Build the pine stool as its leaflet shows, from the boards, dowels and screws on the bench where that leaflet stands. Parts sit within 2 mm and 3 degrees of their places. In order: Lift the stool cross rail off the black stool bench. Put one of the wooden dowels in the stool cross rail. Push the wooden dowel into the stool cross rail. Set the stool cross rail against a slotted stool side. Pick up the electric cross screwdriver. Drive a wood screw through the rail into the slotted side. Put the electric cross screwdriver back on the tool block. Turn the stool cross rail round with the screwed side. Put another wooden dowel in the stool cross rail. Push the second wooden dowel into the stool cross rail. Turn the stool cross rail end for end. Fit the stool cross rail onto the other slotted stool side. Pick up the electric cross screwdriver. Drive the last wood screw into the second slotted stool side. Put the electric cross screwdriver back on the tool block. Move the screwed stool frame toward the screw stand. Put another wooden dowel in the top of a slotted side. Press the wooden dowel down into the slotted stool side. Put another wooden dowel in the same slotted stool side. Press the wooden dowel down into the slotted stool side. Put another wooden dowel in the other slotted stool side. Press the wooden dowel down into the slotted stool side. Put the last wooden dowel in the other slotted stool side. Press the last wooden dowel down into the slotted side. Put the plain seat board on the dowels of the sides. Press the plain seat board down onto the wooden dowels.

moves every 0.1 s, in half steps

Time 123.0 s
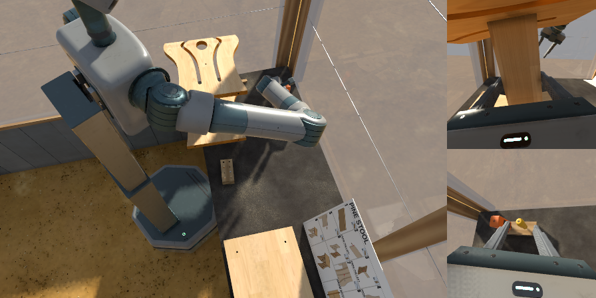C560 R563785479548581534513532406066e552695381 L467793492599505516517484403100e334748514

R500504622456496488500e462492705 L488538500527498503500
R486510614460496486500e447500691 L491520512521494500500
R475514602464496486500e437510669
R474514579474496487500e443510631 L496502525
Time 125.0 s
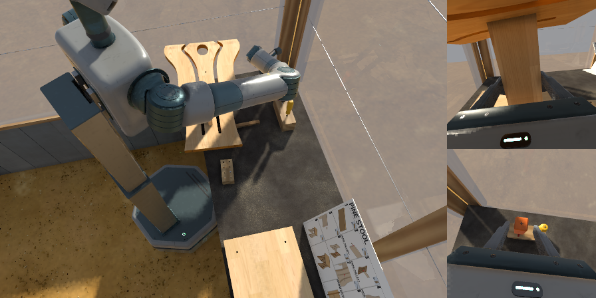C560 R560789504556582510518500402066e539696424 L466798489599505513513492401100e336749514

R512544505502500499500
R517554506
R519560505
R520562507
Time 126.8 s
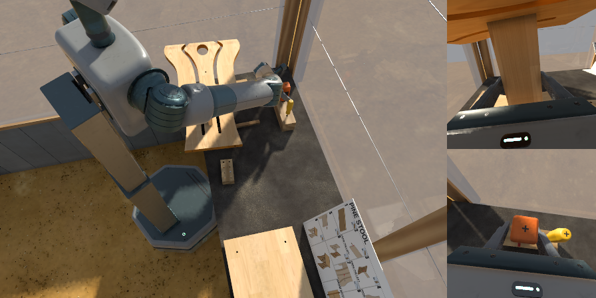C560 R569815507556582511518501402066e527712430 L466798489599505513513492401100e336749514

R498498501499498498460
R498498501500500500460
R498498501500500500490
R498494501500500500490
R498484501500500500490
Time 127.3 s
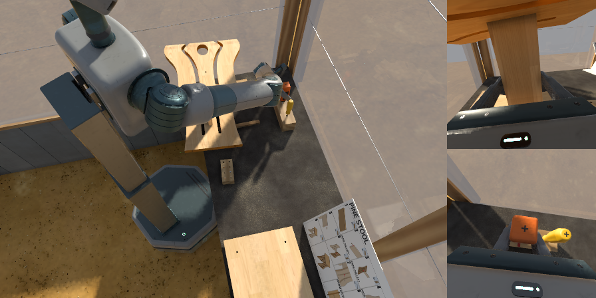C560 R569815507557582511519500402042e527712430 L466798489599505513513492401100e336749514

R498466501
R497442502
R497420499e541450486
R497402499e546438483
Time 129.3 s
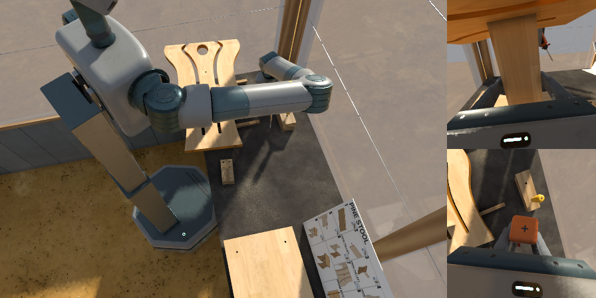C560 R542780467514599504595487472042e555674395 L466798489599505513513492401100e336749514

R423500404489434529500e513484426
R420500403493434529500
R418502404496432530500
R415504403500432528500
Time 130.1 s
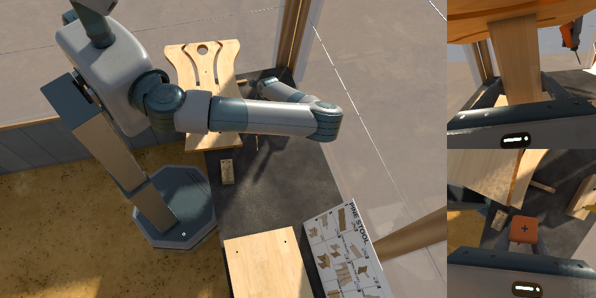C560 R518782438483599502590514540042e557672369 L466798489599505513513492401100e336749514

R416510412516436528500
R418512415517438527500
R420516419522440527500
R421520421525440525500
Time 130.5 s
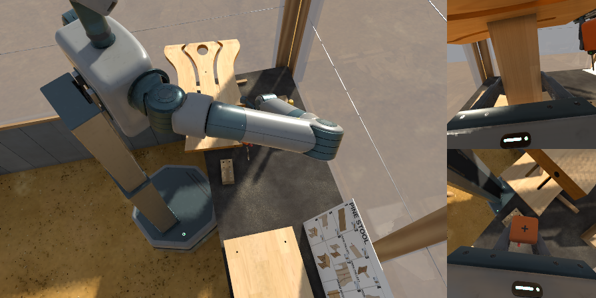C560 R506784424468595503568521570042e555675357 L466798489599505513513492401100e336749514

R423526424528442525500e476536417
R425532428532442523500e474540425
R431540435533444522500e476538438
R438546443535448522500e479534454
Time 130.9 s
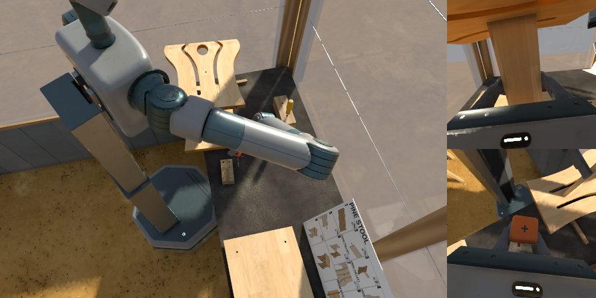C560 R492791411452588506535513593042e551681345 L466798489599505513513492401100e336749514

R449548458531456519500
R463546471526466513500
R476536482518476508500
R485526490
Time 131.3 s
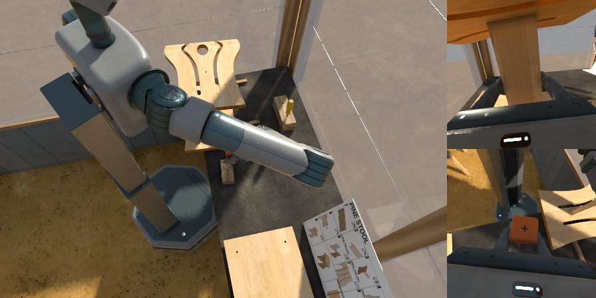C560 R487798405444583508517501599042e549686342 L466798489599505513513492401100e336749514

hold
R496506500
hold
hold
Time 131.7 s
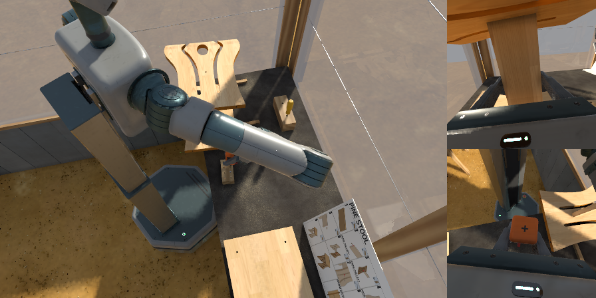C560 R486800405444582509515500599042e549688342 L466798489599505513513492401100e336749514

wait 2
R498498504 L499498526
R498502504 L499496523
R497508506 L499494519
R498512508 L499492514511490499500
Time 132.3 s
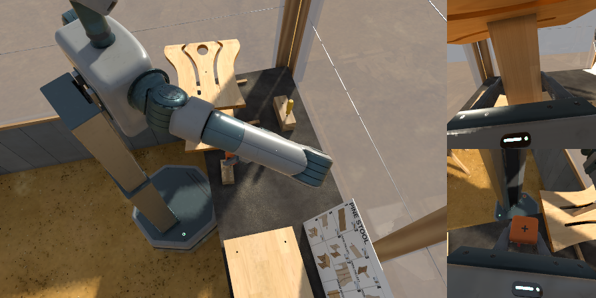C560 R486801406444582508515500599042e549688342 L466798489599505513514492401100e336749514

R498516508 L500492512512490498500
R497516506500500500500 L498490513514490497500
R497516502 L496488514515490494500
R496514500 L495486516517490493500
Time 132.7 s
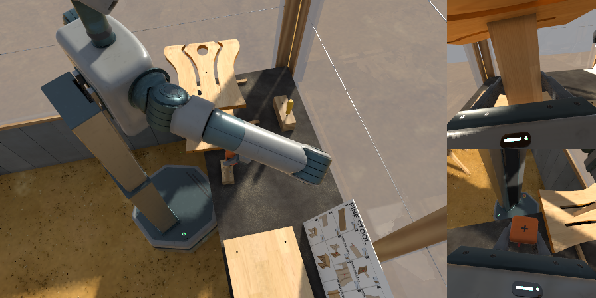C560 R486804407443582508515500599042e549691344 L467798489599505514515493401100e336750513

R496510500500500500500 L496486518518490492500
R497510499 L496488518
L498490517518492495500
hold
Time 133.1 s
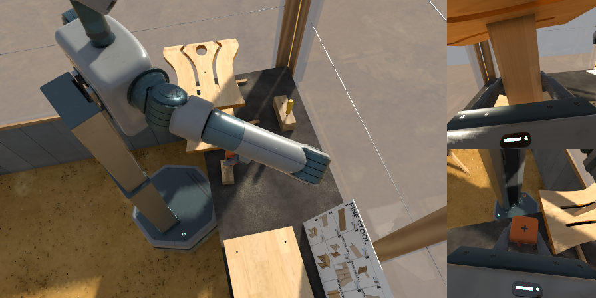C560 R486804407444582508515500599042e549691345 L466798489599503515515494401100e336750512

R496508498
R496504498
R495496498
R495486498
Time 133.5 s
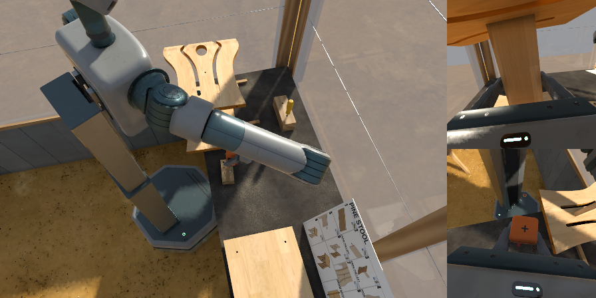C560 R487804407444582508515501599042e549691345 L466798489599503516516494401100e336750511

R494472501
R496456500e504474491
R496442500
R496436500
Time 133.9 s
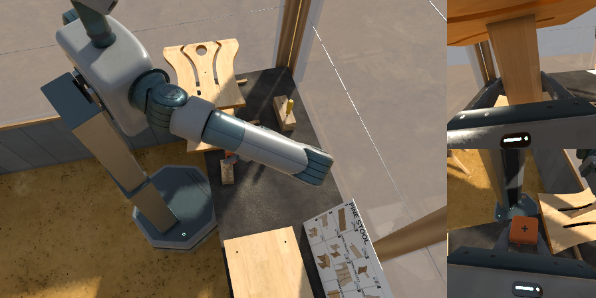C560 R486799407444582508515500599042e549688343 L467798489599502516516494401100e336751511

R497442499
R498454501
R496470500 L496490518
hold
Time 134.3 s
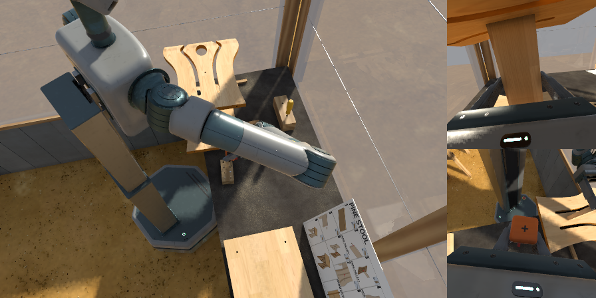C560 R486791407443582508515500599042e549684340 L466798489599502516516494401100e336751511

hold
hold
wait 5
R496500500 L498488517
R496504500 L499484514
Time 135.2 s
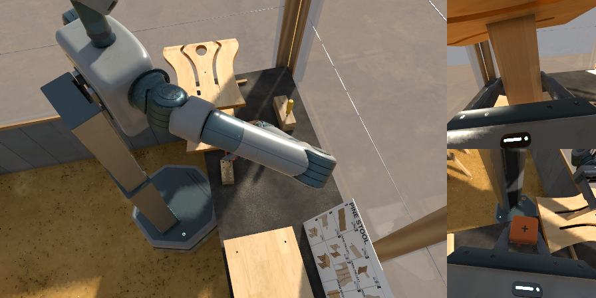C560 R486791407443582508515500599042e549683339 L466798489599502516516494401100e336750512

R496512500 L498480513517492497500
R496520500500500500500 L499476510519492496500
R496526500 L498472508520494498500
R497528499 L496470509521494497500
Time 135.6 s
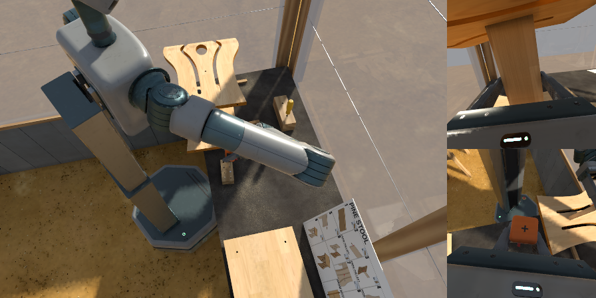C560 R486795407443582508515501599042e549685341 L467796489599503517517496402101e336751511

R495530498 L496470509
R495530498 L495474507519496496500
R496530498e503514521
R496528498e502514520
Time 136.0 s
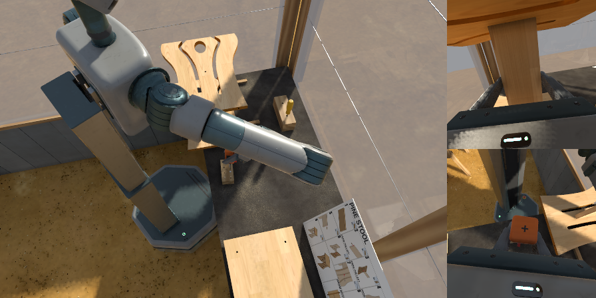C560 R485800407443582508515501599042e549688343 L466795490598502519519502402100e334750510

R498526497
R496524498
R496520498
R499514498
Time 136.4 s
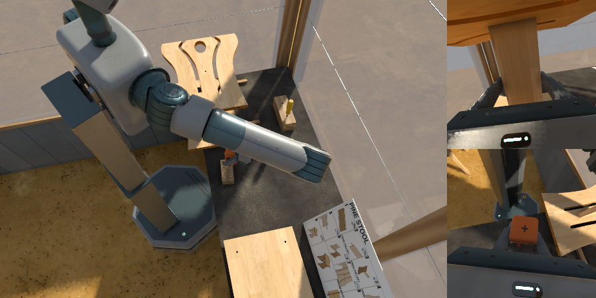C560 R485804407443582508515501599042e549691345 L467794491598502519519501402100e334750511

R498508497
R498510497
R496508498
hold
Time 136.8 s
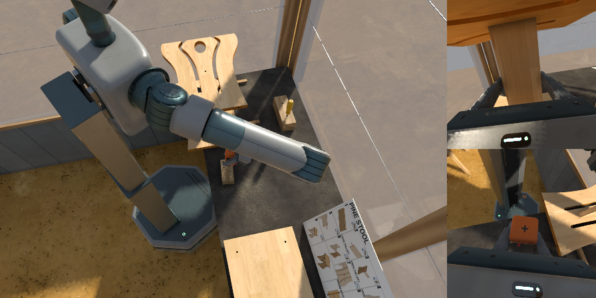C560 R485805407443582508515501599042e549691345 L466794491598502519519501402100e334750511

R497502499
R499498498
R498490497
R498482497
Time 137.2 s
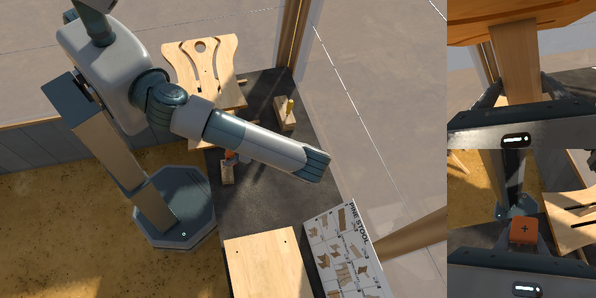C560 R486805407443582508515501599042e549691345 L467794491598503519519501402100e334750511

R496466498
R497454499
R497444499
R497438499
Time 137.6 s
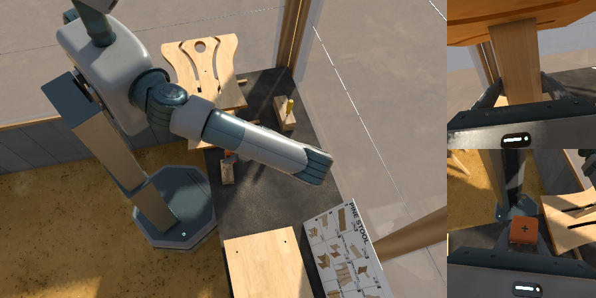C560 R486798407443582508515501599042e549688342 L466794491598502519519501402100e334750511

R497442499
R497454499
R496470498
Re504488502
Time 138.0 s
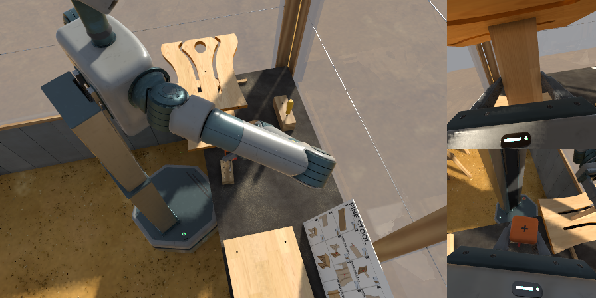C560 R486791407443582508515501599042e549684339 L467794491598502519519501402100e334750511

R497492499
hold
hold
hold
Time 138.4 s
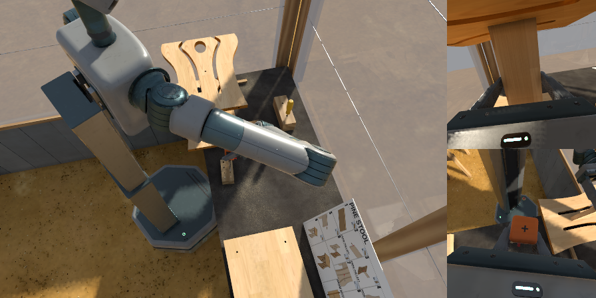C560 R486791407443582508515501599042e549683340 L467794491598502519519501402100e334750511

R496486498 L497490499
R497472499 L496492500
R497444502500504500500 L496498505508498493500
R498418508500508500500 L496506509
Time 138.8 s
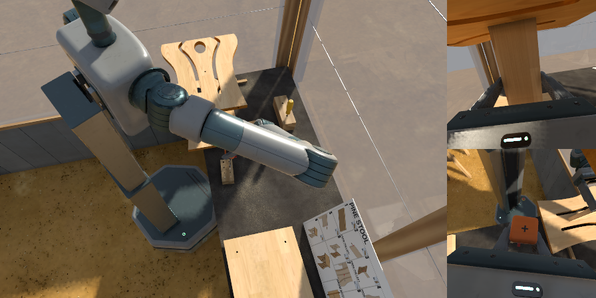C560 R486786407443582509516501599042e549681338 L466795491598501519519501402100e335750511

R500392516500512500500 L496510509
R506378527500516500500 L497512506509500495500
R516372537500518500500e494446473 L497514506
R526374550500520500500e499444482 L497512506
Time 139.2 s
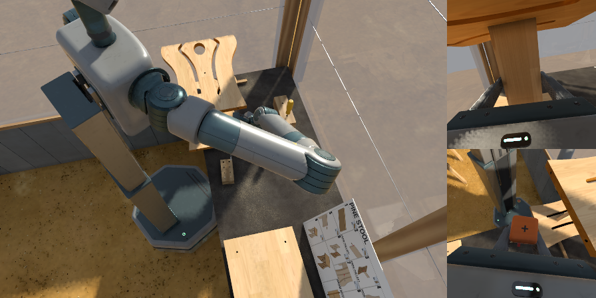C560 R487770411445582513524501597042e548673331 L466799492598500519519501402100e336751510

R533378559499520503500e504446500 L498512504508498498500
R535382570501520502500 L498510501
R531384575501518502500 L498504501
R525384580500518500500 L497500499
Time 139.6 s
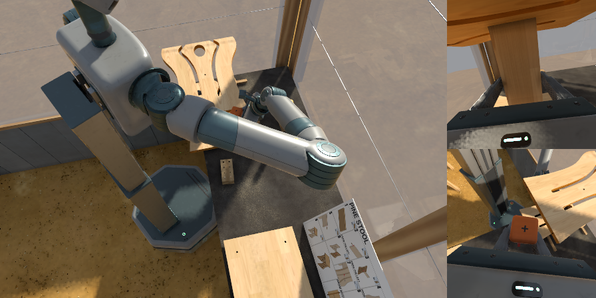C560 R494749423446582520535501594042e549665332 L466802493598500520520501402100e338752509

R513386584500516500500
R505388589500516500500
R492394592500516500500e524448571
R482398595500516500500
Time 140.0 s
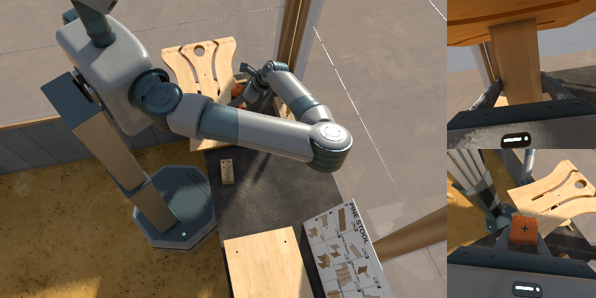C560 R495731438448582524544501590042e552658340 L466802493598500520520501402100e338752509

R472404596502516499500
R461410598503516501500
R450418599503516501500e515446604
R441428602501518502500e510440619
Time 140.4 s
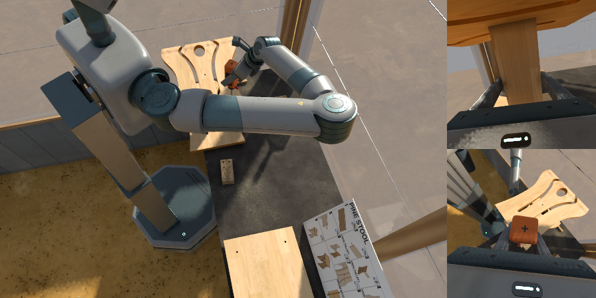C560 R490719452450582528551501586042e555650355 L466802493598499520520501402100e338752509

R432440603500518500500
R423452603500518500500
R416464600502520499500
R412478600503520501500e480448644
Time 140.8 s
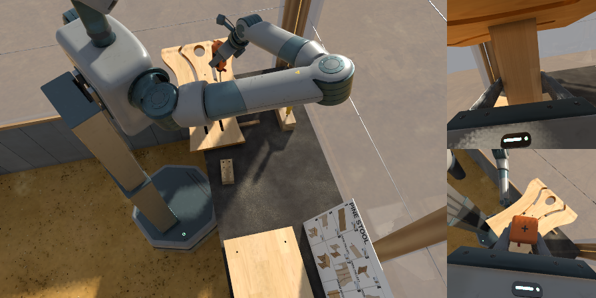C560 R477711471454582533560501580042e556640377 L466802493598499520520501402100e338753509

R413490602503522501500
R420500607501522502500
R431508615500522500500
R445516618500520500500
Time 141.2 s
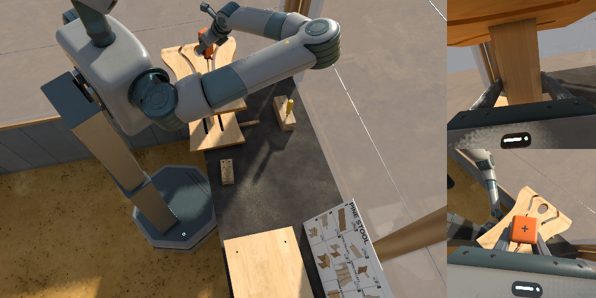C560 R466711486458582538568502573042e551633401 L466802493598499520520501402100e338753509

R456522610502518499500e461502618
R469524591502516499500e466512595
R480522562e476514564
R489518534e488516536
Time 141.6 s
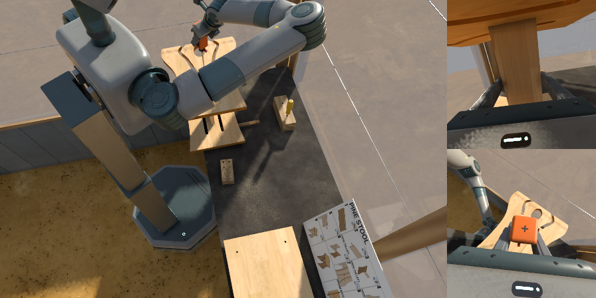C560 R460716503461582542575502566042e545634418 L466802493598499520520501402100e338753509

Re495514516
hold
hold
hold
hold
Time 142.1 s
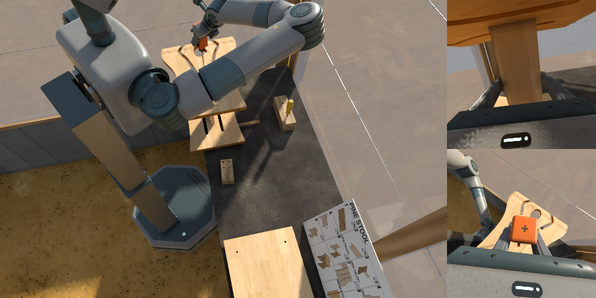C560 R460717505462582542575501566042e544636421 L466802493598499520520501402100e338753509

hold
R502496495
R501496493
R501496493
hold
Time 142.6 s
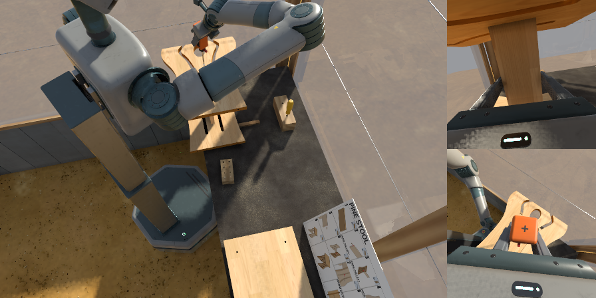C560 R460717504462582542575501566042e544636420 L466802493598499520520501402100e338753509

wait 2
R498500497
R496506498
R495514498502500499500
R494518501e497512511
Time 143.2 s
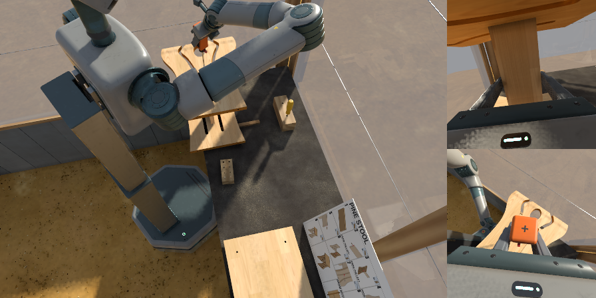C560 R460717504462582542575501566042e545637420 L466802493598499520520501402100e338753509

R494520501e499514510
R496520500e497514511
R496520498e499516507
R498520497e499518507
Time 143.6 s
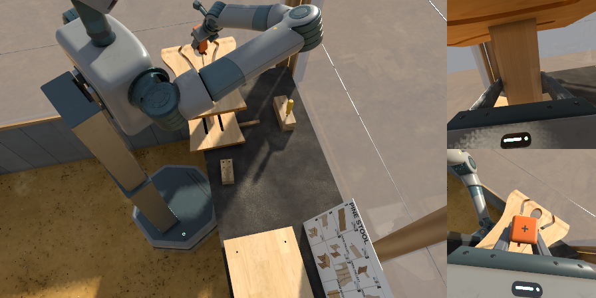C560 R459722505462582543575501566042e544639422 L466802493598499520520501402100e338753509

R498520497e504518502
R498522497e504518502
R498524497e504520502
R498524497e504520502
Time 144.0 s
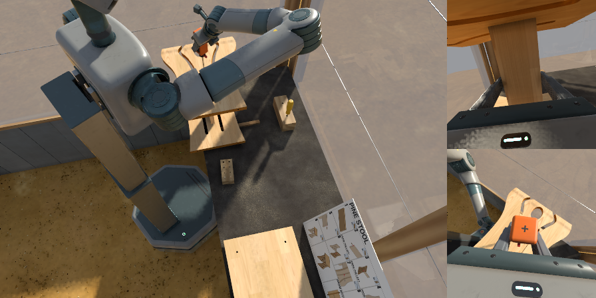C560 R459725505462582543575501566042e544642423 L466802493598499520520501402100e338753509

R500520496e500518504
R500514496e503514501
R500508496e499512503
Re502506499
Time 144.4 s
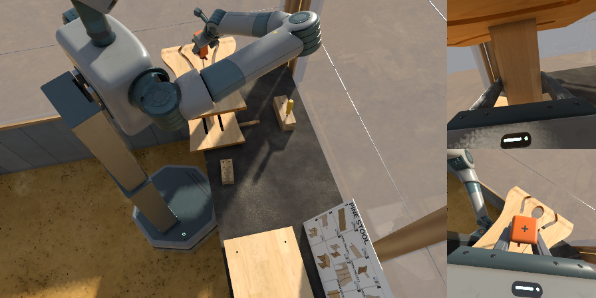C560 R459728505462582543575501566042e545644423 L466802493598499520520501402100e338753509

hold
hold
hold
R498508497
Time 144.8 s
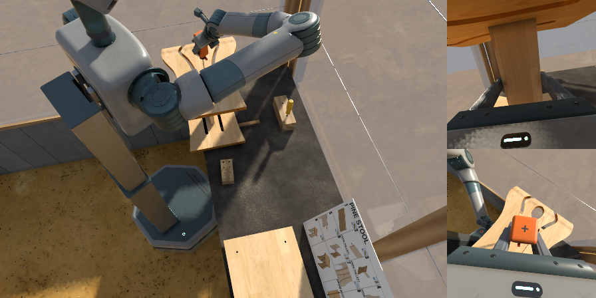C560 R459728505462582543575500566042e545644423 L466802493598499520520501402100e338753509

R498514497
R498520497
R500524496
R500526496
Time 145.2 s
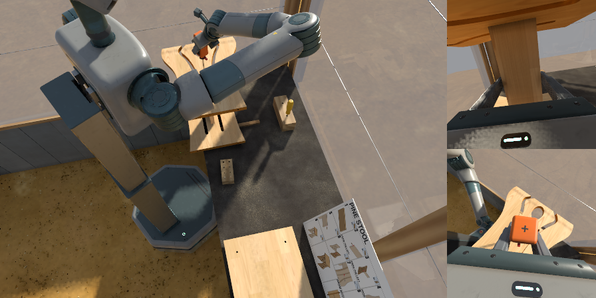C560 R459729505462582543575500566042e545645423 L466802493598499520520501402100e339753509

hold
R500528496
hold
hold
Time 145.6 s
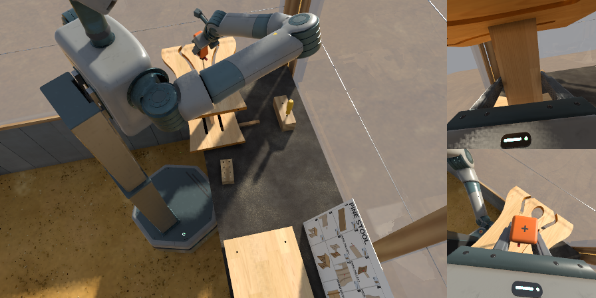C560 R459729505462582543575500566042e545645423 L466802493598499520520501402100e339753509

R499528498
hold
hold
hold
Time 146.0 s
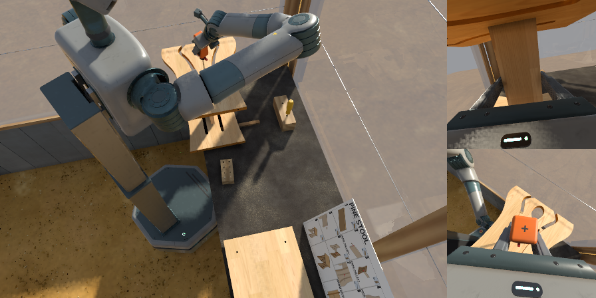C560 R459729505462582543575500566042e545645423 L466802493598499520520501402100e339753509

R498526497
R498526497
R498526497
hold
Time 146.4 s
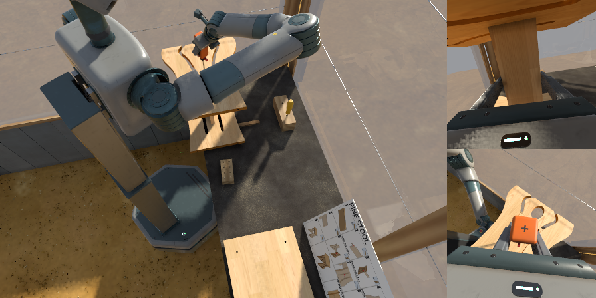C560 R459730505462582543575500567042e545646423 L466802493598499520520501402100e339753509

R498526497
R499526498
R499526498
R499526498
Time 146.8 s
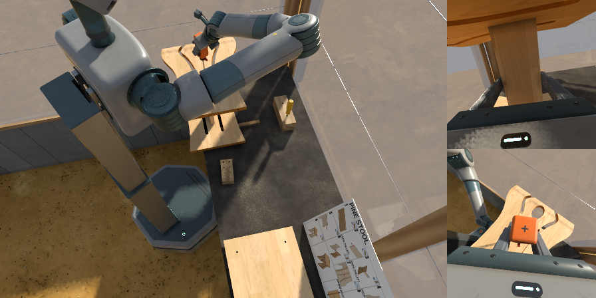C560 R459730505462582543575500567042e545646424 L466802493598499520520501402100e339753509

R498526497
R498526497
R500528496
hold
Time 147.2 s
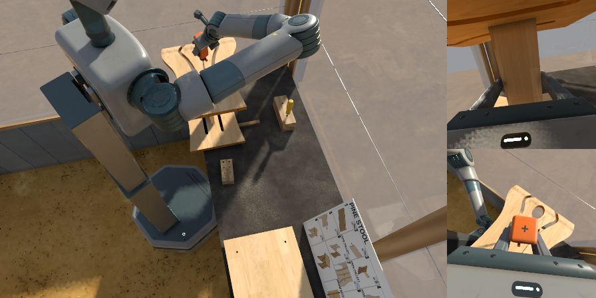C560 R459730505462582543575500567042e545646424 L466802493598499520520501402100e339753509

hold
hold
R499528498
hold
